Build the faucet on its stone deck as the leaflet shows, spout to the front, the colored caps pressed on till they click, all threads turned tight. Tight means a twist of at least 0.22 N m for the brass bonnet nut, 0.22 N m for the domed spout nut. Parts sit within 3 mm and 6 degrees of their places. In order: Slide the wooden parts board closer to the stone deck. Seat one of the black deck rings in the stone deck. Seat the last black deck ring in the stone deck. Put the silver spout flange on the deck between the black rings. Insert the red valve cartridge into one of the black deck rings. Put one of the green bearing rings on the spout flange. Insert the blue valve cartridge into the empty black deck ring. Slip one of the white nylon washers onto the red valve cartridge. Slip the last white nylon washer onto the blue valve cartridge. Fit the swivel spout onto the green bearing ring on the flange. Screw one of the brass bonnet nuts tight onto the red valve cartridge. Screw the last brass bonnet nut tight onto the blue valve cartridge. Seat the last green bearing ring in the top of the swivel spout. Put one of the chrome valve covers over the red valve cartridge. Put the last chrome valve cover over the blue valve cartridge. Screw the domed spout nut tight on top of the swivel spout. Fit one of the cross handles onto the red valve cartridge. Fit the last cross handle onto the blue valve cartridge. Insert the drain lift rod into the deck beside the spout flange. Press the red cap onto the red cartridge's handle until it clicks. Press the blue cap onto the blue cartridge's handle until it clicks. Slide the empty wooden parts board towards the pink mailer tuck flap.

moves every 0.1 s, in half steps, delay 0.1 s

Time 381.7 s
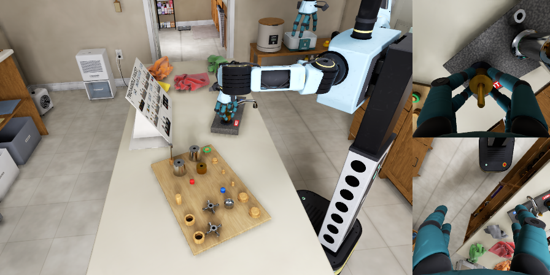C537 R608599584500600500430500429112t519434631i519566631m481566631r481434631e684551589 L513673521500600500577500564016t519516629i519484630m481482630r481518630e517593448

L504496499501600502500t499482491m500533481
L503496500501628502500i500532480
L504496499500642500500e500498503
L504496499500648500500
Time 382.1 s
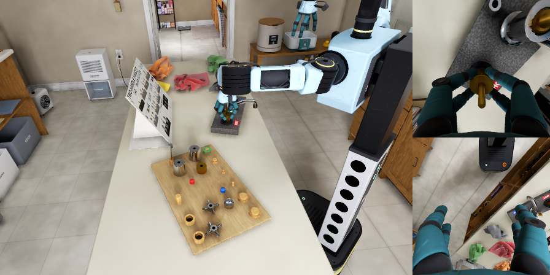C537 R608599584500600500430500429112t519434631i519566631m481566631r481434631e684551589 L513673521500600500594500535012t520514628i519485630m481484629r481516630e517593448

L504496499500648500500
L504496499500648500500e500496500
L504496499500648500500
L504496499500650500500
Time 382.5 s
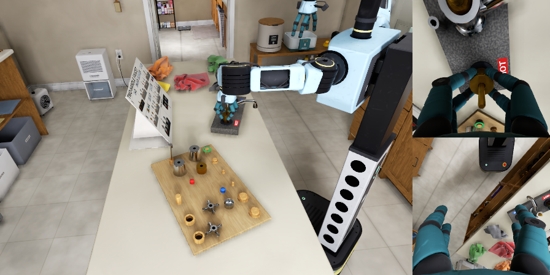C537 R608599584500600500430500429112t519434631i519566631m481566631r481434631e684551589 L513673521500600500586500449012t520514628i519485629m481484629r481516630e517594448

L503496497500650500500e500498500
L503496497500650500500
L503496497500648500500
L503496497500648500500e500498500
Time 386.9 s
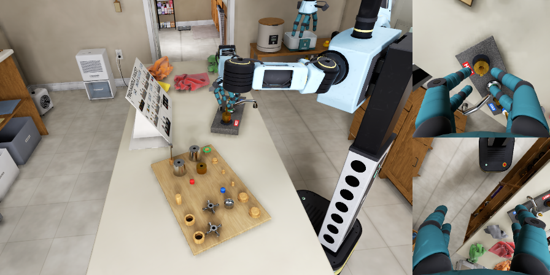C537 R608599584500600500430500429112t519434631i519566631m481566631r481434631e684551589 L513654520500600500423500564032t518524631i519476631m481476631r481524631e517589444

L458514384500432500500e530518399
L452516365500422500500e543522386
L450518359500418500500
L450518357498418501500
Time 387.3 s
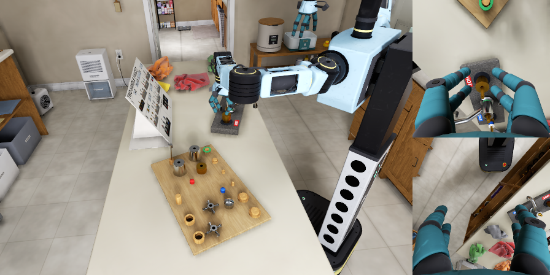C537 R608599584500600500430500429112t519434631i519566631m481566631r481434631e684551589 L506656504500600501407500536036t518526631i519474631m481474631r481526631e522591429

L449518358497418500500
L449518358497418500500
L449518355497416500500
L449518355498416501500
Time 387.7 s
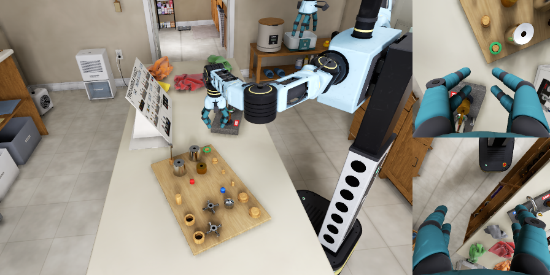C537 R608599584500600500430500429112t519434631i519566631m481566631r481434631e684551589 L498659482500600501400500492036t518526631i519474631m481474631r481526631e531597413

L449518355498416501500
L449518358498418501500e555522454
L451522367497422500500e545524467
L461538392497438500500e533520477
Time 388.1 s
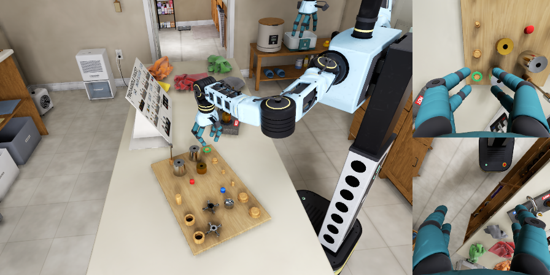C537 R608599584500600500430500429112t519434631i519566631m481566631r481434631e684551589 L490662460500600501414501449036t518526631i519474631m481474631r481526631e542601403

L474552423498456501500e517508489
L487552456498474501500e503500497
L493538480
L499520493
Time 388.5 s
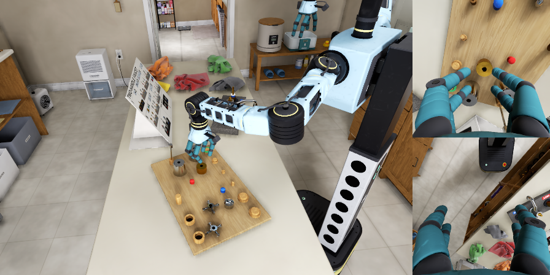C537 R608599584500600500430500429112t519434631i519566631m481566631r481434631e684551589 L485669445501600500432501427036t518526631i519474631m481474631r481526631e546603400

L502510499
hold
hold
hold
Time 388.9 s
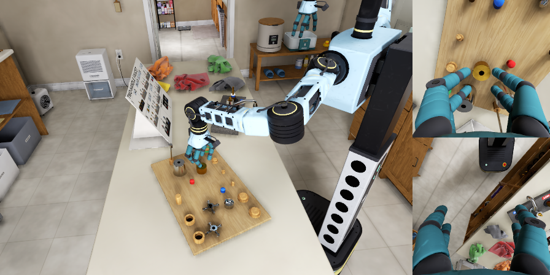C537 R608599584500600500430500429112t519434631i519566631m481566631r481434631e684551589 L484672444500600500434500425036t518526631i519474631m481474631r481526631e545603400

hold
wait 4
L503522500
L503546500
L503558500
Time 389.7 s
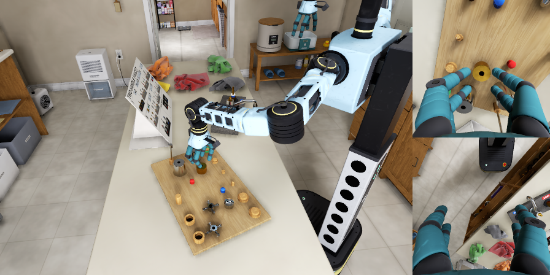C537 R608599584500600500430500429112t519434631i519566631m481566631r481434631e684551589 L484674444500600500434500425036t518526631i519474631m481474631r481526631e545603401

L503552497
L503534500
hold
hold
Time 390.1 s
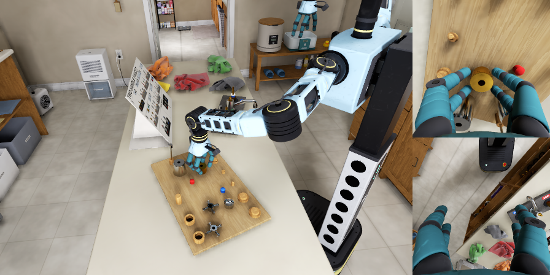C537 R608599584500600500430500429112t519434631i519566631m481566631r481434631e684551589 L484682444500600500434500425036t518526631i519474631m481474631r481526631e543602402

Lt500495500i500506500m500505500r500495500
hold
Lt500495500i500506500m500505500r500495500
Lt500494500i500506500m500505500r500495500
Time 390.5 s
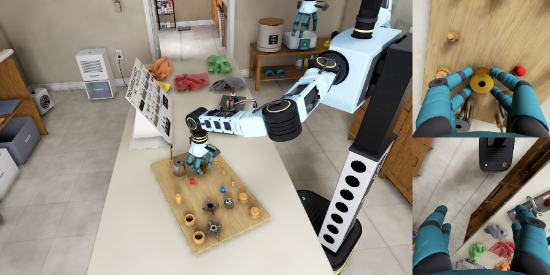C537 R608599584500600500430500429112t519434631i519566631m481566631r481434631e684551589 L484682444500600500434500425027t518522631i519478631m481478631r481522631e543602402

Lt500494500i500506500m500505500r500495500
Lt500500499i500506500m500505500r500495500
Lt500499500i500502500m500501500r500499500
Lt500494498i500509497m500508497r500492497
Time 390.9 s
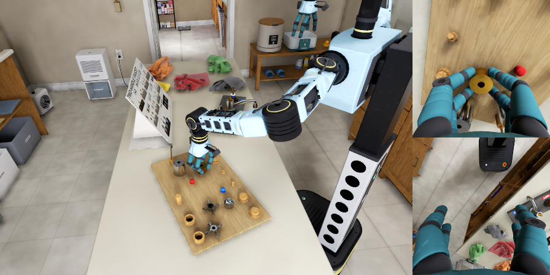C537 R608599584500600500430500429112t519434631i519566631m481566631r481434631e684551589 L484682444500600500434500425020t519519631i519482632m481481632r481519632e543602402

Lt500489497i500513495m500513495r500486495
Lt500489496i500514494m500514495r500485494
Li500514494
Lm500513495r500487495
Lt500492497
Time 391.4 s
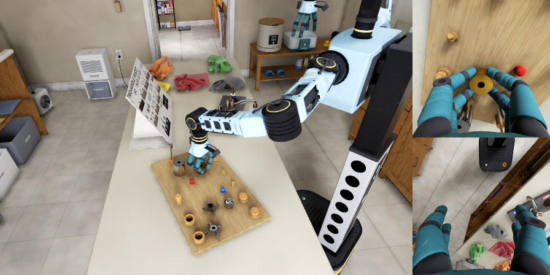C537 R608599584500600500430500429112t519434631i519566631m481566631r481434631e684551589 L484682444500600500434500425016t519516631i519484631m481483631r481517631e543602402

hold
hold
L502472499
L504444502
L506410510e515508490
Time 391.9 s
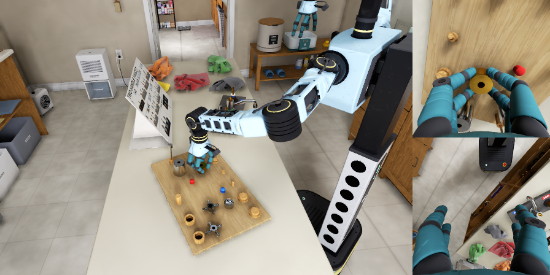C537 R608599584500600500430500429112t519434631i519566631m481566631r481434631e684551589 L484682444500600500434500425016t519516630i519484631m481483631r481517631e543602402

L512390527e510508494
L519388554t499491497i500516493m500515494r500485494
L528400581t499490496i500518492m500517493r500483493
L537426610t499489496i500519491m500519492r500481492
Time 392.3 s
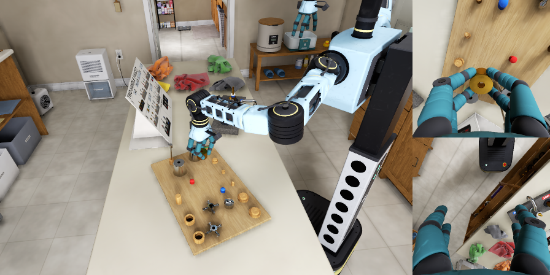C537 R608599584500600500430500429112t519434631i519566631m481566631r481434631e684550589 L486665449500600500434500425016t519516630i519484631m481483631r481517631e545603401

L544450627
L548468638
L549478642m500518492
L550482643
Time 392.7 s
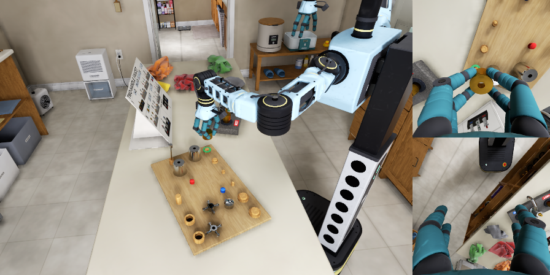C537 R608599584500600500430500429112t519434631i519566631m481566631r481434631e684550589 L492657469500600499434499425015t519516630i519484631m481484631r481517631e538600406

L551482645
L551482645502498499500
L550482643
L550482643e445462614
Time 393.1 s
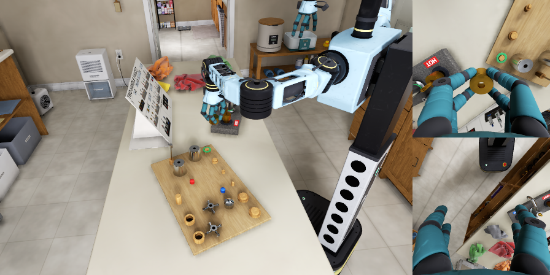C537 R608599584500600500430500429112t519434631i519566631m481566631r481434631e684550589 L499654491500600499434499425015t519516630i519485631m481484630r481517631e528595418

L551482645e453462621
L550482643e462460629
L550482643
L548480645
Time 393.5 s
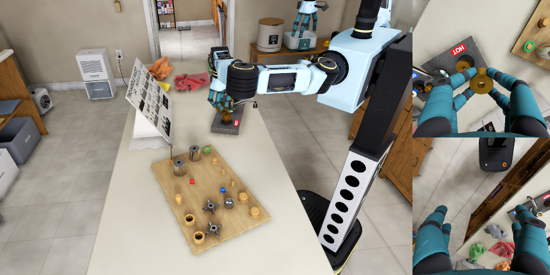C537 R608599584500600500430500429112t519434631i519566631m481566631r481434631e684551589 L505652511500600499434500424015t519516630i519485631m481484630r481517631e519589436

L551482645
L551482645
L550482643
L550482643503498500500e524488644
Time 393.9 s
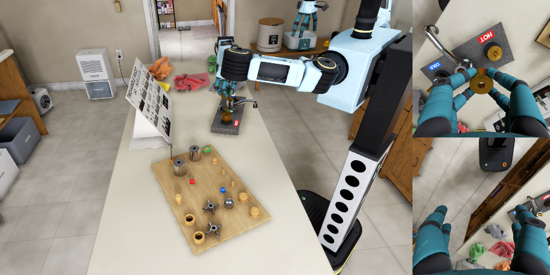C537 R608599584500600500430500429112t519434631i519566631m481566631r481434631e684551589 L513649536500600499434499424015t519516630i519485631m481484630r481517631e517585458

L550482643
L549486639
L545492632
L536514603
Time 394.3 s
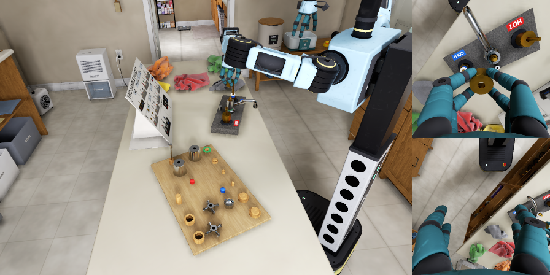C537 R608599585500600500430500429112t519434631i519566631m481566631r481434631e684550589 L520647559501600499435500424015t519516630i519485631m481484630r481517631e521584480

L526534572
L514540538
L506532516
L501520504
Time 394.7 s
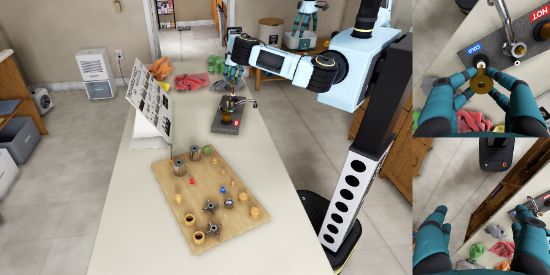C537 R608599585500600500430500429112t519434631i519566631m481566631r481434631e684551589 L524652570501600499435500424015t519516630i519485631m481484630r481517631e528588494

L500510500
L502506499
hold
hold
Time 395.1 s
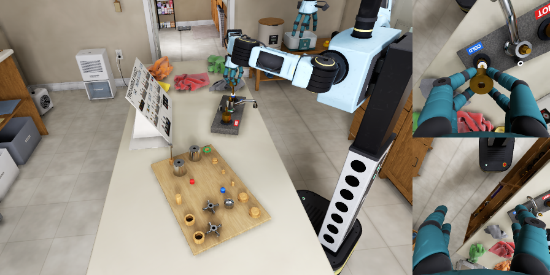C537 R608599585500600500430500429112t519434631i519566631m481566631r481434631e684551589 L524654571500600500435500424015t519516630i519485631m481484630r481517631e528589495

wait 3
Li501518492m501518492r501481491
L499498493
hold
hold
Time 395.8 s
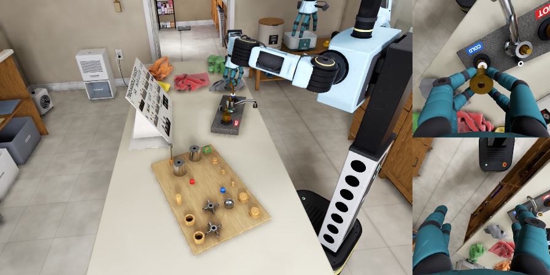C537 R608599585500600500430500429112t519434631i519566631m481566631r481434631e684551589 L524654571500600500435500424015t519516630i519484631m481484630r481517630e528589495

hold
L500498497i501518492m501518492r501481492
Li501518492m501518492r501481492
Li501518492m501518492r501481492
L502502496i501518492m501518492r501481492
L503508495i501518492m501518492r501481492
L503516495i501518492m501518492r501481492
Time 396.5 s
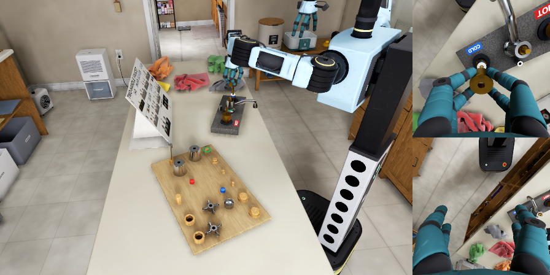C537 R608599585500600500430500429112t519434631i519566631m481566631r481434631e684551589 L524654571500600500435500424015t519516630i519484631m481484630r481517630e528589494

L502522496i501518492m501518492r501481492
L503530497i501518492m501518492r501481492e504510507
L502538499i501518492m501518492r501481492e505512509
L503546497i501518492m501518492r501481492
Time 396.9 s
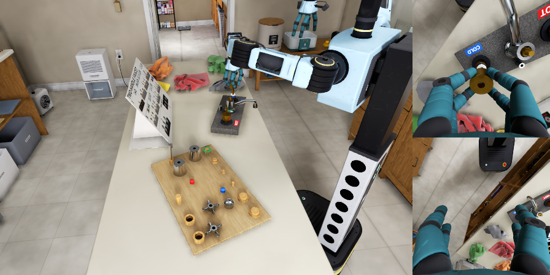C537 R608599585500600500430500429112t519434631i519566631m481566631r481434631e684551589 L524657570500600500435500424015t519516630i519484631m481484630r481517630e527591494

L500550497i501518492m501518492r501481492
L502548496i501518492m501518492r501481492
L500540497i501518492m501518492r501481492
L500528497500476500500i501518492m501518492r501481492
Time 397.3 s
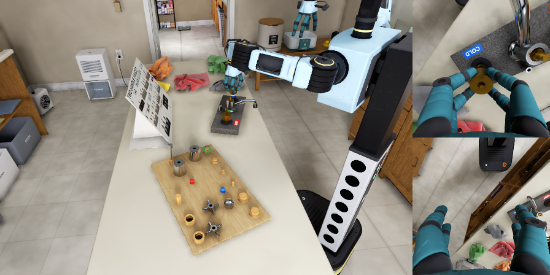C537 R608599585500600500430500429112t519434631i519566631m481566631r481434631e684551589 L524665570500600500435500424015t519516630i519484631m481484630r481517630e528594495

L500516497501434502500i502518492m502518492r501481492
L502506499501396502500i502518492m502518492r502481492e504502507
L502502499500370500500i502518492m502518492r502481491
L502500499500362500500i502518492m502518492r502481491e506492508
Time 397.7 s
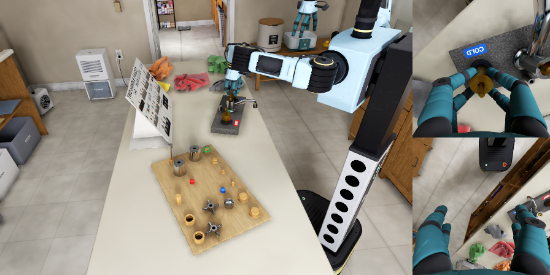C537 R608599585500600500430500429112t519434631i519566631m481566631r481434631e684551589 L524669570500600500457500410015t519516630i519484631m481484630r481517630e528596496

L500500497500358500500i502518492m502518492r502481492
L500500497500356500500i502518492m502518492r502481492
L500500497500356500500i502518492m502518492r502481492e504494502
L500500497501356502500i502518492m502518492r502481492
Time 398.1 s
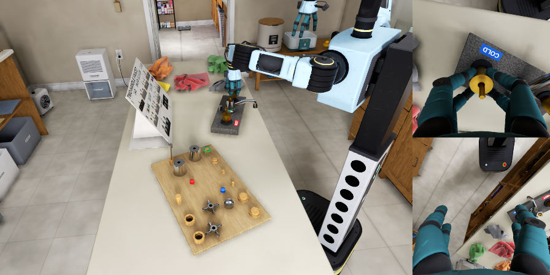C537 R608599585500600500430500429112t519434631i519566631m481566631r481434631e684551589 L524670570500600500531500405015t519516630i519484631m481484630r481517630e529595496

L499498498501356502500i502518492m502518492r502481492
L500500497501356502500i502518492m502518492r502481492e504494505
L500500497502356499500i502518492m502518492r502481492
L500500497502356499500i502518492m502518492r502481492e505490509
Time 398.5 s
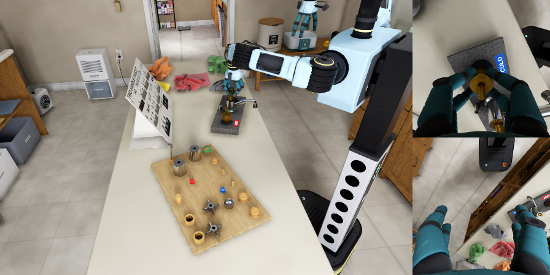C537 R608599585500600500430500429112t519434631i519566631m481566631r481434631e684551589 L524670571500600500589500455015t519516630i519484631m481484630r481517630e529594497

L500498497500356500500i502518492m502518492r502481492
L500498497500356500500i502518492m502518492r502481491
L500500497500356500500i502518492m502518492r502481491
L500500497501356502500i502518492m502518492r502481492e504492502
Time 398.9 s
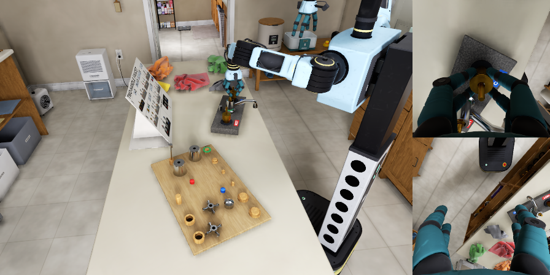C537 R608599585500600500430500429112t519434631i519566631m481566631r481434631e684551589 L524670571500600500598500522015t519516630i519484631m481484630r481517630e529592497

L500500497501356502500i502518492m502518492r502481492
L502498496500380500500i502518492m502518492r502481492
L502498496500420500500i502518492m502518492r502481492
L500498497i502518492m502518492r502481492
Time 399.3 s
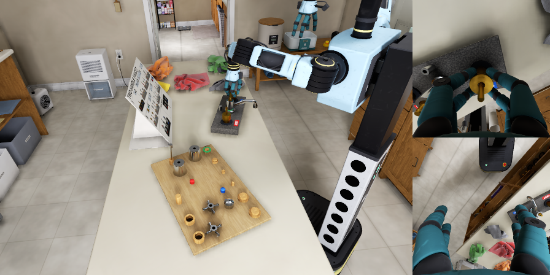C537 R608599585500600500430500429112t519434631i519566631m481566631r481434631e684551589 L524671570500600500547500588015t519516630i519484631m481484630r481517630e530591497

Li502518492m502518492r502481491
Li502518492m502518492r502481491
Li502518492m502518492r502481492
Li502518492m502518492r502481492
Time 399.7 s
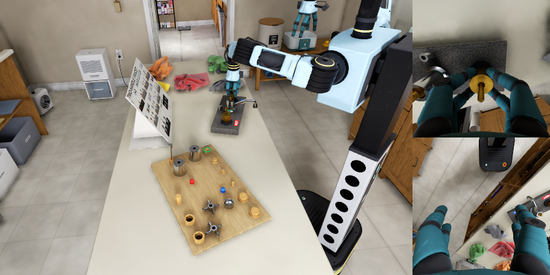C537 R608599585500600500430500429112t519434631i519566631m481566631r481434631e684551589 L524671570500600500531500595015t519516630i519484631m481484630r481517630e530591498

L500500497500506500500i502518492m502518492r502481492
L500502497500514500500i502518492m502518492r502481492
L500502497500534500500i502518492m502518492r502481491e503502503
L500502497500556500500i502518492m502518492r502481491
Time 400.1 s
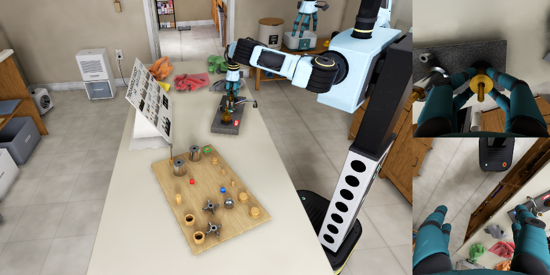C537 R608599585500600500430500429112t519434631i519566631m481566631r481434631e684551589 L524671570500600500533500594015t519515630i519485631m481484630r481517630e530591498

L500500497500588500500i502518492m502518492r502481491
L500500497500614500500t499490497i502518492m502518492r502481492
L502500499500632500500i502518492m502518492r502481492e500510500
L502500499500640500500i502518492m502518492r502481492
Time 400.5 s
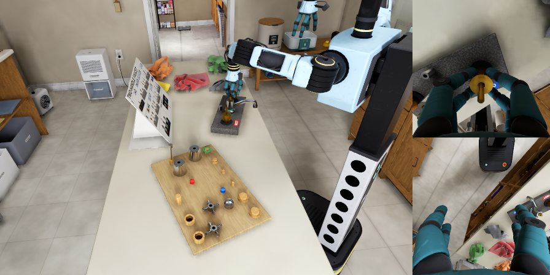C537 R608599585500600500430500429112t519434631i519566631m481566631r481434631e684550589 L524671570500600500567500574015t519515630i519485631m481484630r481517630e530592498

L502500499500642500500i502518492m502518492r502481492
L500500497500644500500i502518492m502518492r502481492e499510498
L500500497500644500500i502518492m502518492r502481492
L500500497500644500500i502518492m502518492r502481492
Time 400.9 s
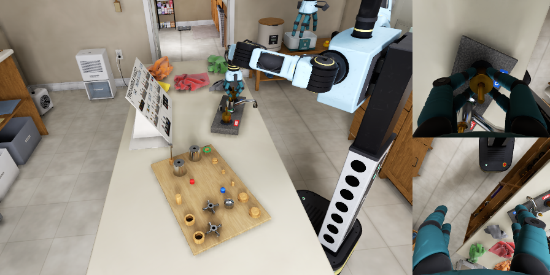C537 R608599584500600500430500429112t519434631i519566631m481566631r481434631e684551589 L524671570500600500600500507015t519515631i519485631m481484630r481517630e529594497

L500500497500644500500i502518492m502518492r502481492e500508500
L500500497500644500500i502518492m502518492r502481492
L500500497500644500500i502518492m502518492r502481492
L500500497500644500500i502518492m502518492r502481492e501506502
